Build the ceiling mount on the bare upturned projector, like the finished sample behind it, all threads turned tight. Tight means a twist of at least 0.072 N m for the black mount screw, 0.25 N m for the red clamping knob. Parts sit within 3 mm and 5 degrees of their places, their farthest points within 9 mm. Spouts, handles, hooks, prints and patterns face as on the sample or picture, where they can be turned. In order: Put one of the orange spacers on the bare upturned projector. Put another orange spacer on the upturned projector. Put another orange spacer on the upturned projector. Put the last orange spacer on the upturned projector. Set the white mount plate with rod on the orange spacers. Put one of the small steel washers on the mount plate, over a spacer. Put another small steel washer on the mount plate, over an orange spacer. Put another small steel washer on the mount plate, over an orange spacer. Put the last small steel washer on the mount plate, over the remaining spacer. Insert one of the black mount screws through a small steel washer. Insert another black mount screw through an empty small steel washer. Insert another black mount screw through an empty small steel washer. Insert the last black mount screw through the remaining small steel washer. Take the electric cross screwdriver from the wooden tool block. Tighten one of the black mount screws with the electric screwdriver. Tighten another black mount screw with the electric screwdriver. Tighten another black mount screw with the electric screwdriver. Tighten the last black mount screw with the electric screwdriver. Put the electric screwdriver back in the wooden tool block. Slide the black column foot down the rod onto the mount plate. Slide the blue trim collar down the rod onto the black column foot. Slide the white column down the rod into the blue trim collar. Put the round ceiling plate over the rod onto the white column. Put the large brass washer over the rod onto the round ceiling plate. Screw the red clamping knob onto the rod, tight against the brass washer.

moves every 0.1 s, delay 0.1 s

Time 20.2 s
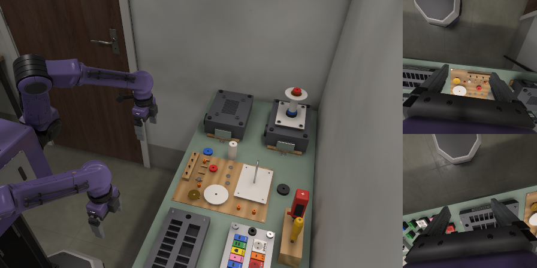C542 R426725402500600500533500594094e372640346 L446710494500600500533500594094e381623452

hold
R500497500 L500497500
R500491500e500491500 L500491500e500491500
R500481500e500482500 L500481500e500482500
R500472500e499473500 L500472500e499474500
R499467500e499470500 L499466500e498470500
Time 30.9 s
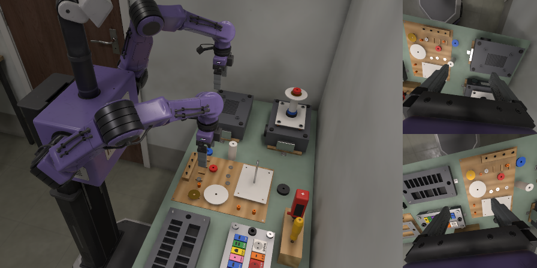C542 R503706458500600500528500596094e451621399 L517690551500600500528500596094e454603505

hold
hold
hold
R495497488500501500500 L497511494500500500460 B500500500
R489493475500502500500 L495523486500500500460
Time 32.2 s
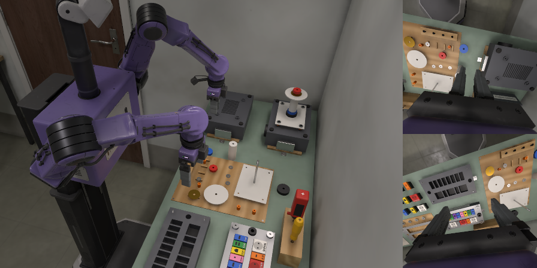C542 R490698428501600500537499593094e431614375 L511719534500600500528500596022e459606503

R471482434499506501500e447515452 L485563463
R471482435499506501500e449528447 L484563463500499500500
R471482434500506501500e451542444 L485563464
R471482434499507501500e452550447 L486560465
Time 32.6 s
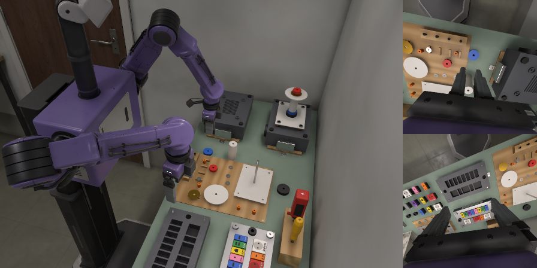C542 R481692409501600500543499590094e415617361 L507739523500600500528500596022e469611503

R471483434499507501500e454556453 L488552470
R471483434499507501500e456559460 L490541476
R471483435499506501500e460560468 L493526485
R472483437499506501500e465559475
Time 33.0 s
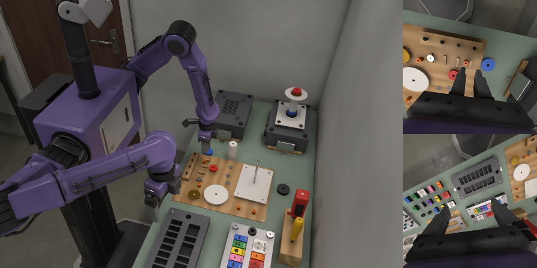C542 R473687389501600501549499587094e400633345 L503755513499600500527500596022e481620503

R476485445499506501500e472550483
R480488456e481537490
R487493471
R493496485499502501500 L500500500
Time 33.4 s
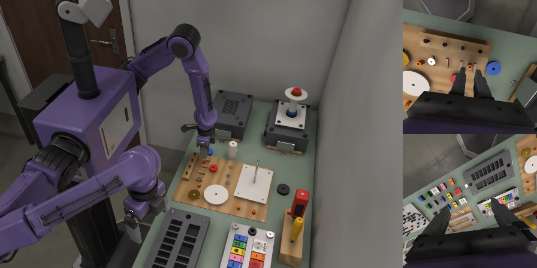C542 R465682371501600500554499584094e390649339 L502759511500600500527500596022e483622504

hold
R499499498
hold
R500499499500500500500
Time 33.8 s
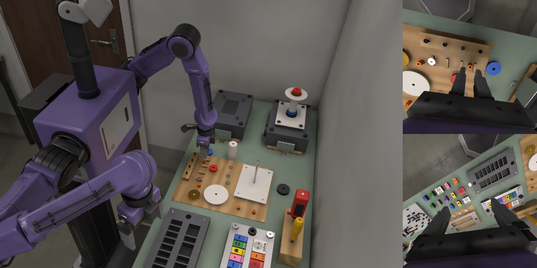C542 R463681368500600500555500584094e389652338 L502759511500600500527500596022e483622504

hold
hold
hold
L500508501
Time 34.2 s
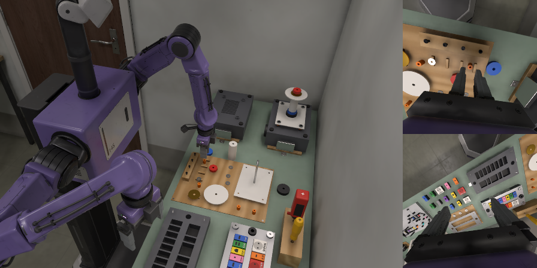C542 R463681367500600500555500584094e389652338 L502759511500600500527500596022e483622504

L500517501
L500524501
L501525501
L500522500
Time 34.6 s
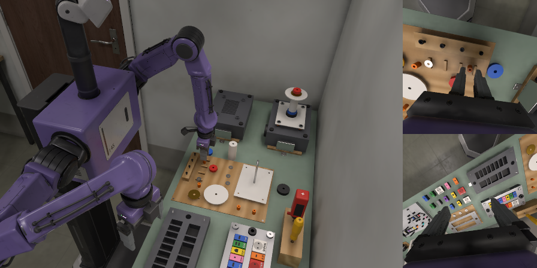C542 R463681367500600500555500584094e389652338 L502764511500600500527500596022e486625507

L500517500
hold
L499505500
L500502500
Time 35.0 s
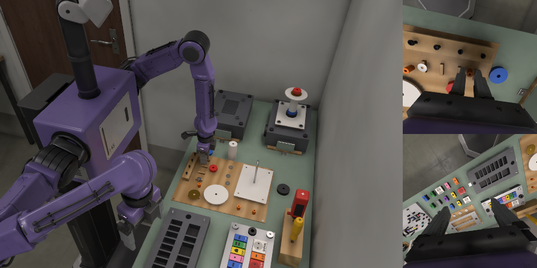C542 R463681367500600500555500584094e389652338 L502769511500600500528500596022e491630510

L500501500
hold
L500500500500500500478
hold
hold
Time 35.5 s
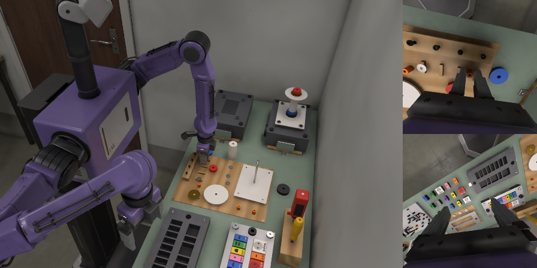C542 R463681367500600500555500584094e389652338 L502769511500600500527500596013e492631510

hold
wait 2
L500490501
L501479503
L504468515
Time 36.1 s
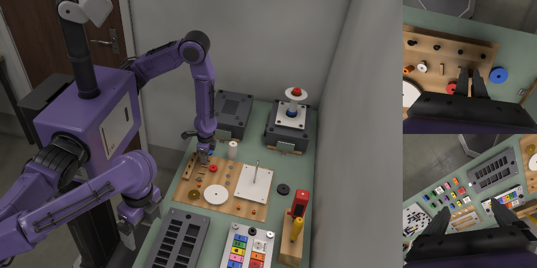C542 R463681367500600500555500584094e389652338 L502768511500600500528500596013e491630510

L506463529
L510462544
R500500501 L512465555
L514468561
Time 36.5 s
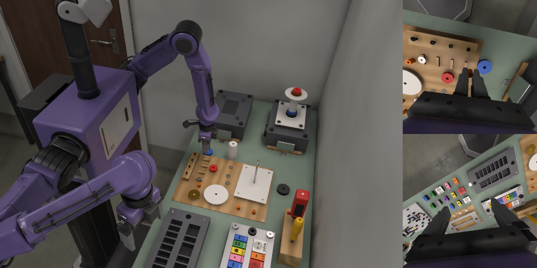C542 R463681367500600500555500584094e389652338 L504757520500600500528500596013e485622510

L514471563e491486522
L515473564e493490522
L515474565e496493522
L515476566e498496523
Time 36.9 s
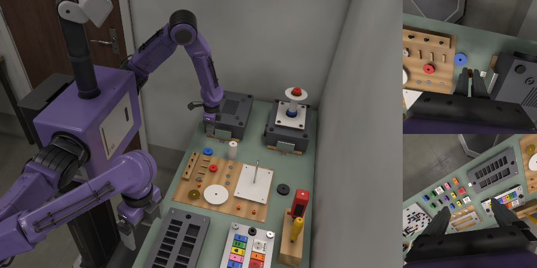C542 R463681367500600500555500584094e389652338 L509748539500600499527501596013e482617518

L515477567e500498525
L515480567e502501526
L515484565e504504527
L512492554e507508526
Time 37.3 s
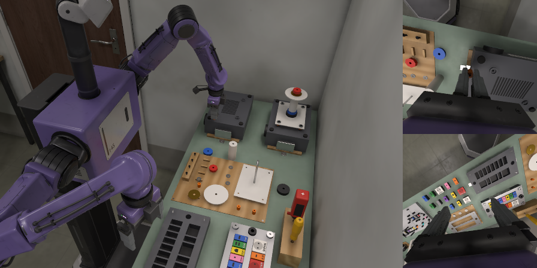C542 R463681367500600500555500584094e389652338 L514741559500600499528501596013e481616526

L509499542e508509522
L505503526e506507514
hold
L501501505
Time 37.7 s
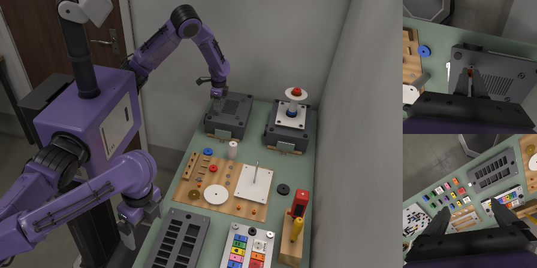C542 R463681367500600500555500584094e389652338 L516740571500600500528500596013e483618533

hold
hold
hold
hold
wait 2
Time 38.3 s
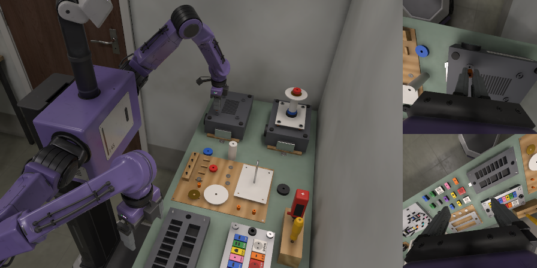C542 R463681367500600500555500584094e389652338 L517741572500600500527500596013e484618534

L500507500
L500514500
L501517500
L501515500
L501511500500500499500
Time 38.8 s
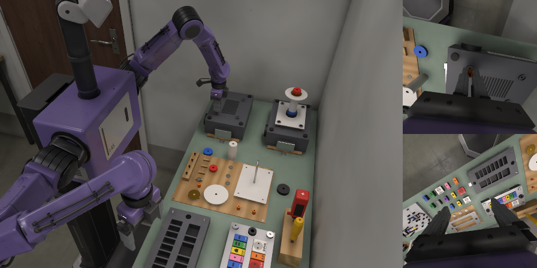C542 R463681367500600500555500584094e389652338 L517743572500600500527500596013e485620535

L500508500
hold
hold
L500503500
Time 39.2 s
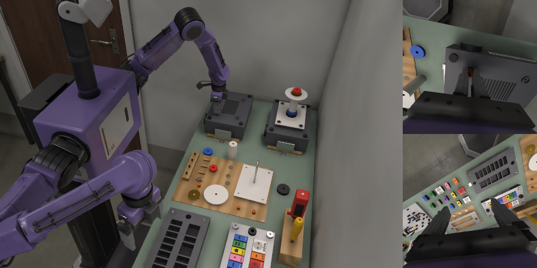C542 R463681367500600500555500584094e389652338 L517746572501600500527500596013e486621536

hold
hold
hold
L500499500500500500513
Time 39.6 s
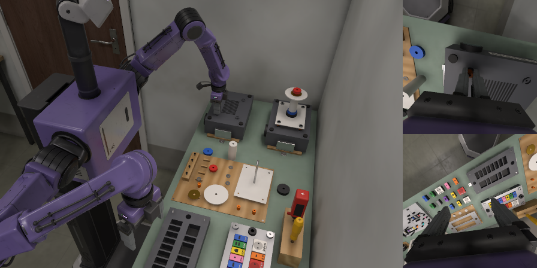C542 R463681367500600500555500584094e389652338 L517747572500600500527500596013e486622537

L500500500
L500500500
hold
L499498499
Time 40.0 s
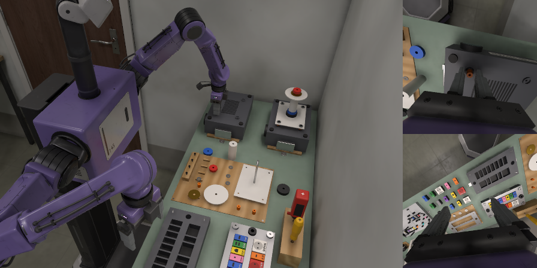C542 R463681367500600500555500584094e389652338 L517747572500600500527500596026e486622537

L499489498
L498480493
L495479476
L490485456
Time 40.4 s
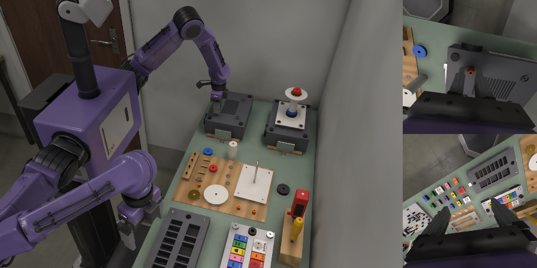C542 R463681367500600500555500584094e389652338 L517744571500600500527500596026e485620536

L487494440e487485460
L485502431
L484509428
L485512430
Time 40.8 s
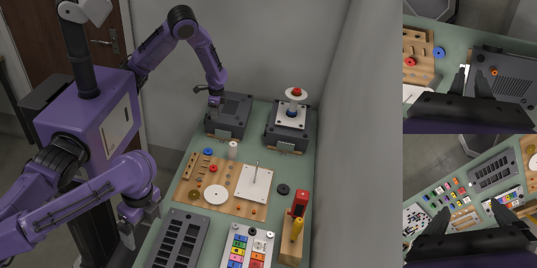C542 R463681367500600500555500584094e389652338 L513741554501600500527500596026e481615525

L488510449e494496485
L492506470e495495508
Le496494526
L499501496e496494534
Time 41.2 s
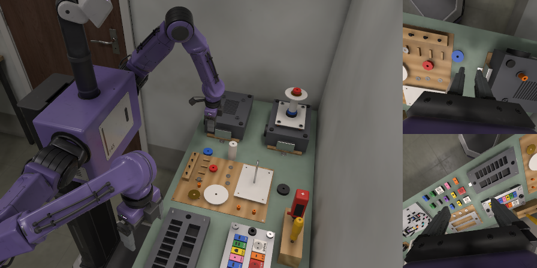C542 R463681367500600500555500584094e389652338 L509744538500600501527499596026e479614518

Le496496535
Le496497534
L501500499e496499532
Le496500531
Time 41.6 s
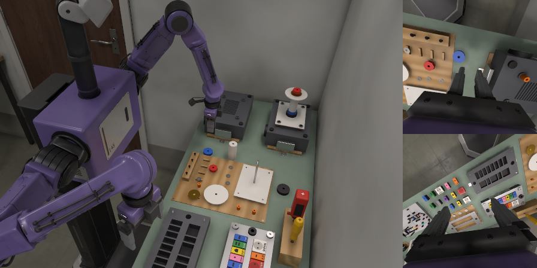C542 R463681367500600500555500584094e389652338 L509744538500600500527500596026e478612528

Le496501531
Le495502531
Le495503532
Le494505534
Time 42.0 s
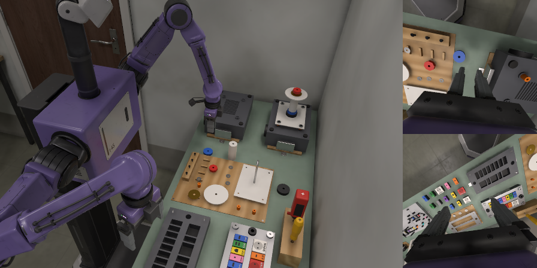C542 R463681367500600500555500584094e389652338 L509745538500600500527500596026e476612538

Le493506536
L500500499500500500496e492509538
L498503485e500508519
L493509464e511505489
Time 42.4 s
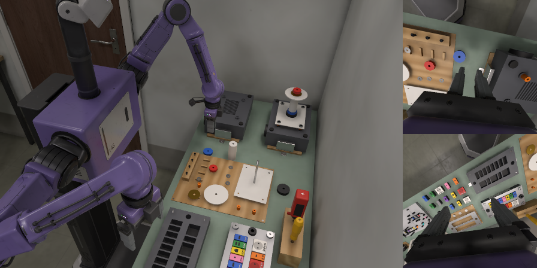C542 R463681367500600500555500584094e389652338 L509745537500600500527500596022e474614548

L489513444e521503458
L486516432e524503439
L484517427e522505431
L483518426500500500500e517508429
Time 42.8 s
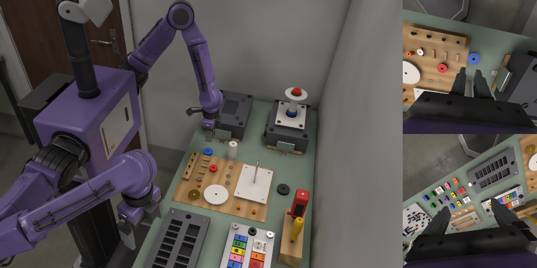C542 R463681367500600500555500584094e389652338 L507748522500600500527500596022e479615541

L483518426e512511430
L483518426e507513432
L483518426e502515435
L482518427e499517440
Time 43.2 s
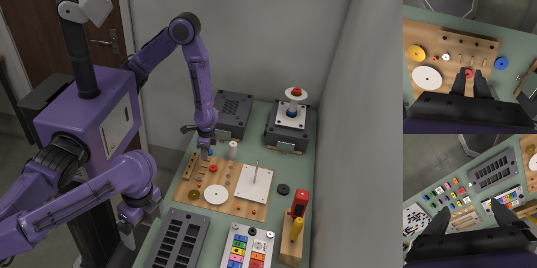C542 R463681367500600500555500584094e389652338 L502753500500600501527499596022e483618519

L484516435e497517450
L487513446e497514462
L491509464
L495505479
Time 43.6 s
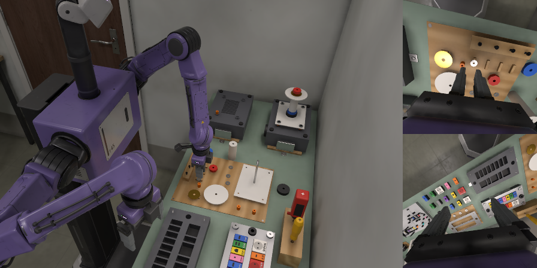C542 R463681367500600500555500584094e389652338 L497758481500600501527499596022e482623502

L498502491
hold
hold
hold
hold
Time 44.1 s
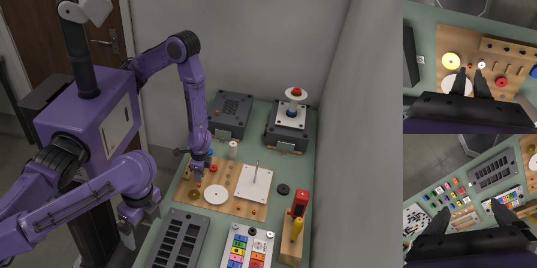C542 R463681367500600500555500584094e389652338 L496759477500600500527500596022e482624499

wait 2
L500508500
L500516500
L500523500
L501524500
L500521500
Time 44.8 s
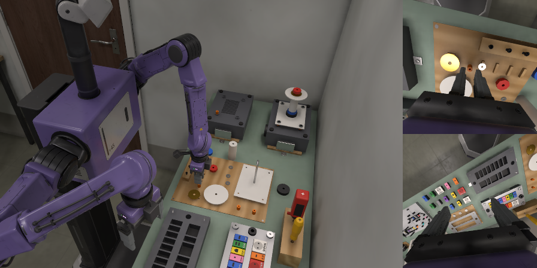C542 R463681367500600500555500584094e389652338 L496763477500600500527500596022e483627497

L500516500
L500510501
hold
L500502500
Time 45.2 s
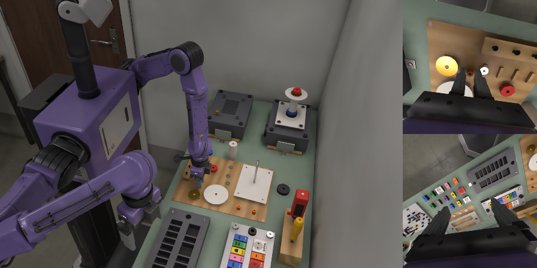C542 R463681367500600500555500584094e389652338 L496768477500600500527500596022e485632494

hold
hold
L500500500500500500478
hold
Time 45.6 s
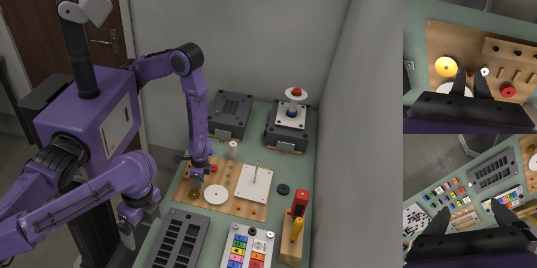C542 R463681367500600500555500584094e389652338 L496769477500600500527500596022e485632493

hold
hold
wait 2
L501488504
L503476510
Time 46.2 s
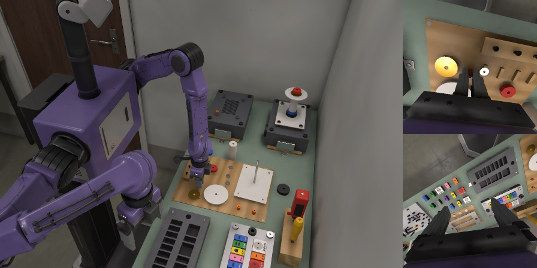C542 R463681367500600500555500584094e389652338 L496769477500600500527500596013e485632493

L507466527
L511464544
L515466559
L518470567
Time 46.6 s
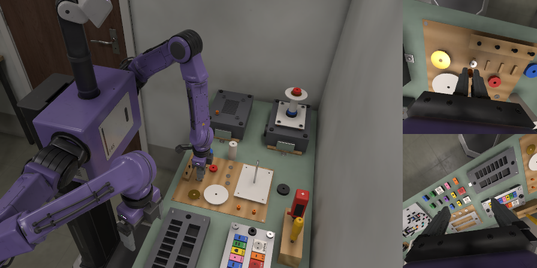C542 R463681367500600500555500584094e389652338 L499759485501600500527500596013e484625501

L518473571
L519476573
L519478573e488488576
L520480574e484493576
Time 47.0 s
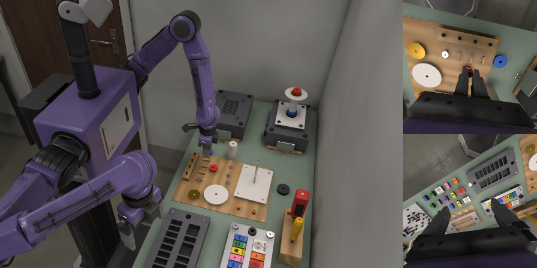C542 R463681367500600500555500584094e389652338 L505751506500600499527500596013e483617523

L522482574e480498574
L524484574e477503569
L526486574e477508564
L528488574e477512557
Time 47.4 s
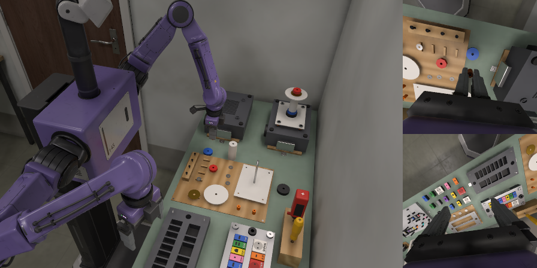C542 R463681367500600500555500584094e389652338 L512745528500600499527501596013e478616547

L530489574e480516551
L533491573e483519545
L535492573
L537494573
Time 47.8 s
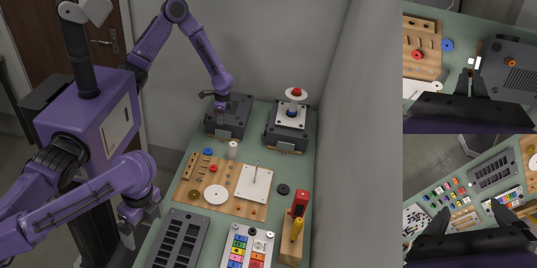C542 R463681367500600500555500584094e389652338 L521742550500600499528501596013e471620564

L538495572
L539497571e501532527
L540498570
L542499569
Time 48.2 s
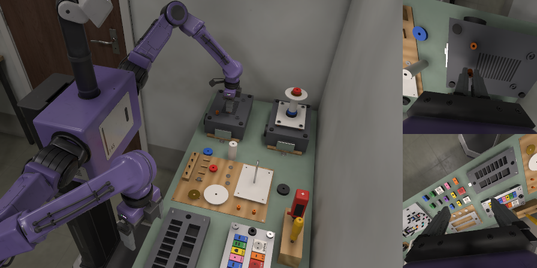C542 R463681367500600500555500584094e389652338 L533741571500600499528501596013e470629574

L542499569
L541499567
L535499559
L528499547
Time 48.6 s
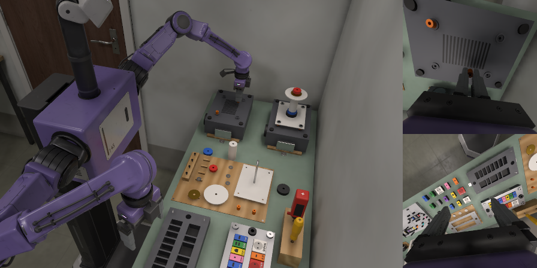C542 R463681367500600500555500584094e389652338 L545740591499600499528501596013e474641579

L518499530
L511499516
hold
L502499502
